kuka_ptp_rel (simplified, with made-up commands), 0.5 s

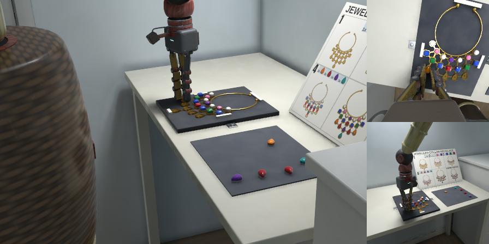R joints -37 54 29 64 0 33 33, 569 414 819, 0 0 -100, 8 -100 0, 12. Torso joints 373. Camera 57 -674 1246, 39 83 -39, 89 -44 -6

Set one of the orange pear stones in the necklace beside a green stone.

PTP_REL {A1 -0.01, A2 1.73, A3 -0.34, A4 -1.35, A5 -0.01, A6 0.11, A7 0.02}
GRIP(0.0)
